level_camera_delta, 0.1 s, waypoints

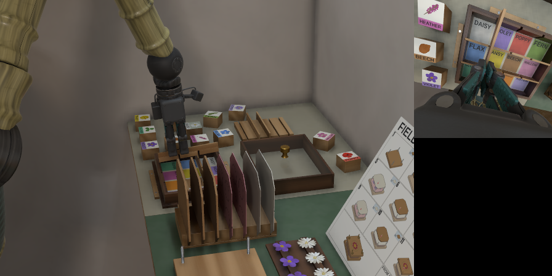R -102 760 1529, 8 100 1, 18 0 -98, 3. Base. Camera 832, -2 43 90, 100 4 0

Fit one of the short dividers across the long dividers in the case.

R499504500500500500497 B500500500
